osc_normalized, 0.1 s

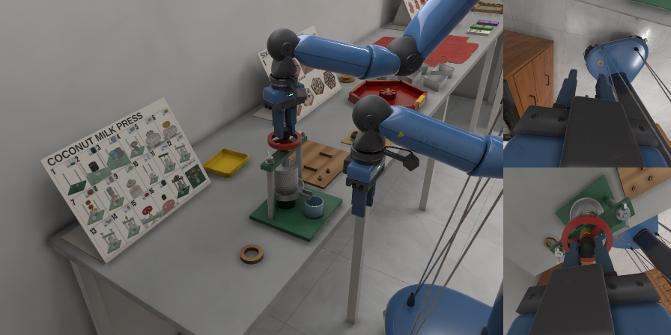R 579 6 251, 0 0 -100, -72 -70 0, 27. L 380 200 175, 0 0 -100, -40 -92 0, 34. Base. Camera 436 1015 788, 19 -82 -54, -98 -19 -6

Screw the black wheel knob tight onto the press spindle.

[0.000, 0.000, 0.000, 0.000, 0.000, -0.356, 0.70, 0.000, 0.000, 0.000, 0.000, 0.000, 0.000, 0.27, 0.000, 0.000, 0.000]
